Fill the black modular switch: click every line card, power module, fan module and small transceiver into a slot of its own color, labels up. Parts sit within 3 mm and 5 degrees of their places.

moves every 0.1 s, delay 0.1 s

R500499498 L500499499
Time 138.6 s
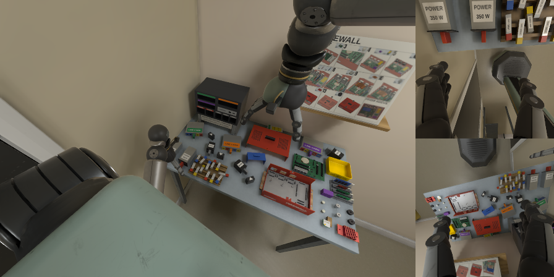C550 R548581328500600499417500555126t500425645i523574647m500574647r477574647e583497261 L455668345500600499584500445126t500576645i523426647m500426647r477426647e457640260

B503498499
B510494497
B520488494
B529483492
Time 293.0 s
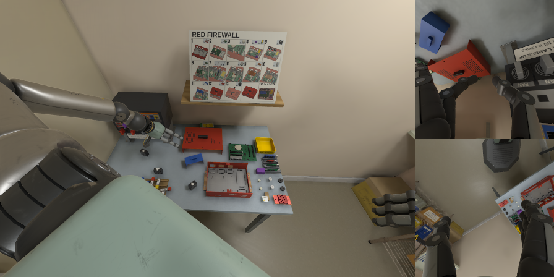C550 R606583262500600499417501555126t500425645i523574647m500574647r477574647e629505191 L448657388530584544417500556026t500523645i523400631m500479646r477399631e388543317

hold
hold
hold
hold
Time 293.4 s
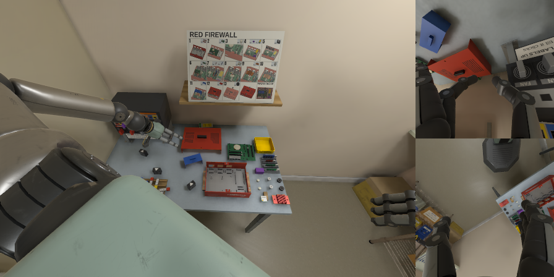C550 R605584262500600499417500555126t500425645i523574647m500574647r477574647e627505191 L447657388530584544417500556026t500523645i523400631m500479646r477399631e386543317

hold
hold
L496501488500497500500
L489504475500494500500
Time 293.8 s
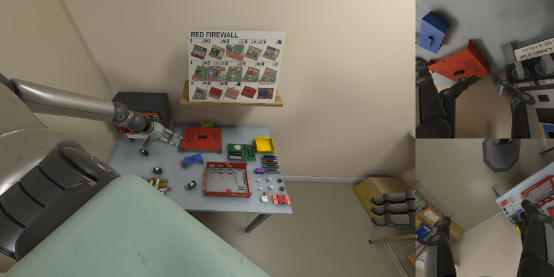C550 R605583262500600499417500555126t500425645i523574647m500574647r477574647e627505191 L447657389530584544417500556026t500523645i523400631m500479646r477399631e387543317

L484506463500492500500
L481508456500490500500
L479509452499489500500
L479510452499489500500
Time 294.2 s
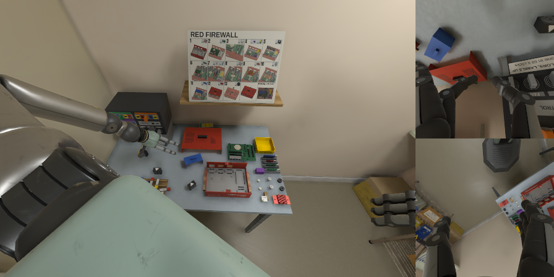C550 R605583262500600499417500555126t500425645i523574647m500574647r477574647e627505191 L440661372524585547410500544026t500523645i523400631m500479646r477399631e387535314

L479510451499489499500
L479510451500489499500
L478510451500488500500
L479510452499488500500
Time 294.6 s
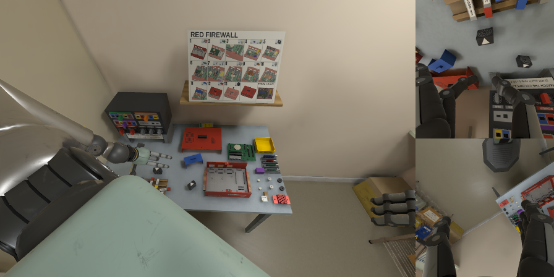C550 R605584262500600499417500555126t500425645i523574647m500574647r477574647e627505191 L431665354517585549405502530026t500523645i523400631m500479646r477399631e386533314

L479510451499489500500
L479510450500489500500
L479510452500489500500
L479510452500489500500
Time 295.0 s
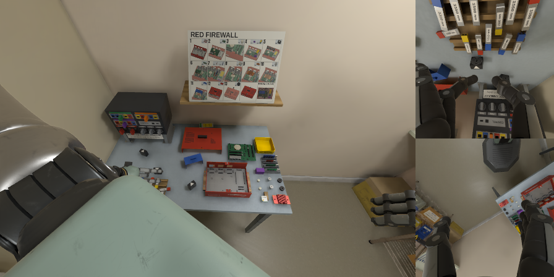C550 R605584262500600499417500555126t500425645i523574647m500574647r477574647e627505192 L422670333509586550401502513026t500523645i523400631m500479646r477399631e385539314

L479510454500489500500
L481512457500489500500
L486518468500492500500
L491525479500495500500
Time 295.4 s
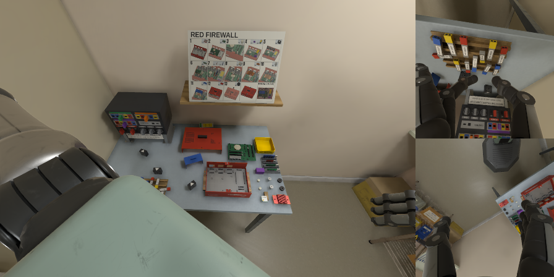C550 R606584262500600499417500555126t500425645i523574647m500574647r477574647e627505192 L413675314501587550400503497026t500523645i523400631m500479646r477399631e383554313

L496526489
L499522496
L500513500
L500505500
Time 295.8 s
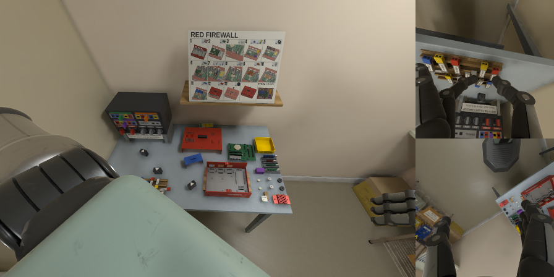C550 R606584262500600499417500555126t500425645i523574647m500574647r477574647e627505192 L411686308498587550400503492026t500523645i523400631m500479646r477399631e383568311

hold
hold
hold
hold
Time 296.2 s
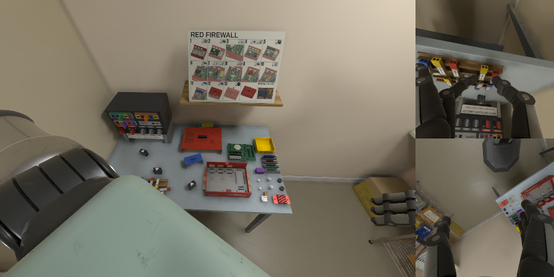C550 R606584262500600499417500555126t500425645i523574647m500574647r477574647e627505192 L411687308498587550400503492026t500523645i523400631m500479646r477399631e383568311

L499499499
hold
L499500498
hold
hold
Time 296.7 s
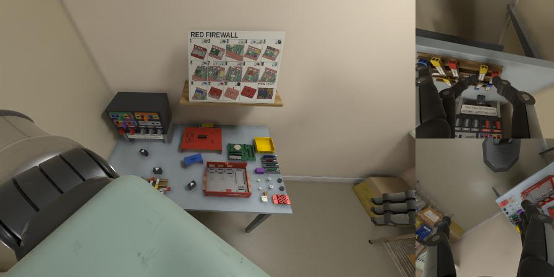C550 R606584262500600499417500555126t500425645i523574647m500574647r477574647e627505192 L410687308498587550400502492026t500523645i523400631m500479646r477399631e383568311

L503505502
L505511504
L504512503
L502509500
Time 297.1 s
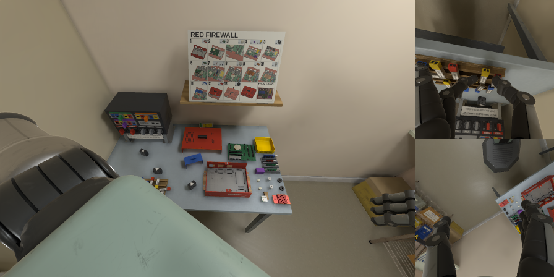C550 R606584262500600499417500555126t500425645i523574647m500574647r477574647e627505192 L412691309498587550400502492026t500523645i523400631m500479646r477399631e384570311

L500505499
hold
L501499499
L502499499
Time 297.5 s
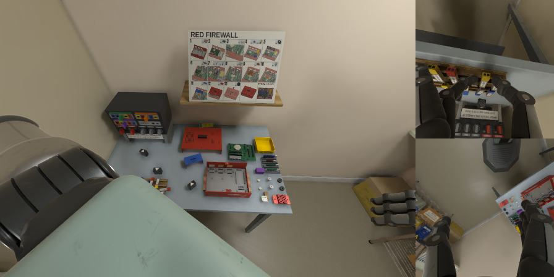C550 R606584262500600499417500555126t500425645i523574647m500574647r477574647e627505192 L412692309498587550400502492026t500523645i523400631m500479646r477399631e384572310

L502499499
L501500499
L500502498
L499505498
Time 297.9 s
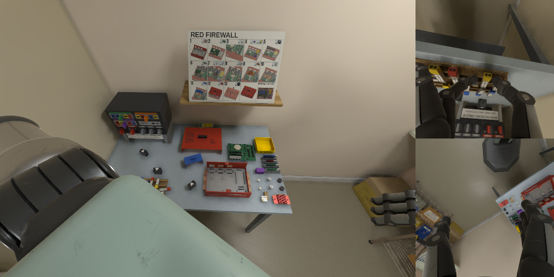C550 R606584262500600499417500555126t500425645i523574647m500574647r477574647e627505192 L412692309498587550400502492026t500523645i523400631m500479646r477399631e384572310

hold
L499501499
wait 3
Lt500496500i500498498m500503500r500498498
Lt500494500m500505500
